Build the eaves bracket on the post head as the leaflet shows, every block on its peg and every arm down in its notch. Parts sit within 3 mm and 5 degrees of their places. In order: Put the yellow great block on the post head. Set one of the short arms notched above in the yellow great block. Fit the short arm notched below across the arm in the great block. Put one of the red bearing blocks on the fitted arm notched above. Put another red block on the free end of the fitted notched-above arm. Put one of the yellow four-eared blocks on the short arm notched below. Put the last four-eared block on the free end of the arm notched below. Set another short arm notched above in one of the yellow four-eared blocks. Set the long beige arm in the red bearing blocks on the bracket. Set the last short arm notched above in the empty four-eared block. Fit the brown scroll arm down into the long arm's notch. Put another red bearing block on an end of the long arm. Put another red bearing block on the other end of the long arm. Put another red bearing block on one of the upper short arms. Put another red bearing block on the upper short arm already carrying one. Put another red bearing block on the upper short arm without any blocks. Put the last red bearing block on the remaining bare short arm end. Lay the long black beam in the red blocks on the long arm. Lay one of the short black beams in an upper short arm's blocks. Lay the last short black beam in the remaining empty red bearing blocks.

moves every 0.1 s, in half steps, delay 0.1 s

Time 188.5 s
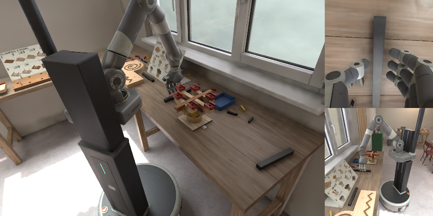C536 R507678542497600504447496585039t500467676i530530678m500530678r470530678e476524497

R499516502t500504500i500495500m500495500r500495500
R500510500t500504500i500495500m500495500r500495500
R500506500t500504500i500495500m500495500r500495500
Rt500504500i500495500m500495500r500495500
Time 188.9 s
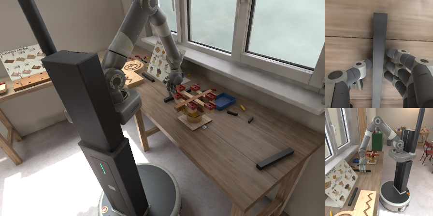C536 R507681542498600504447495585029t500472676i530524678m500524678r470524678e478526499

Rt500504500i500495500m500495500r500495500
Rt500504500i500495500m500495500r500495500
Rt500499500i500495500m500495500r500495500
Rt500504499i500498499m500498499r500498499
Rt500513496i500495498m500495498r500494498
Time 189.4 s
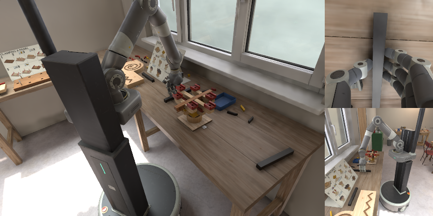C536 R507681542498600504447495585021t500474676i530519678m500519678r470519679e478527499

Rt500522491i500492496m500492496r500491496
Rt500523490i500490496m500490496r500489496
Rt500523491i500488496m500488496r500488496
Rt500522491
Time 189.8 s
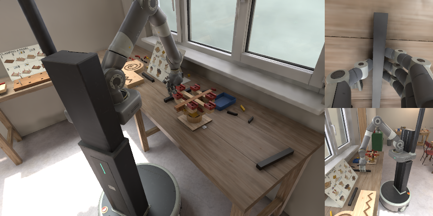C536 R507681542498600504447495585019t500477675i530518678m500518678r470518678e479527499

hold
R500498500
R500496500
R500490500
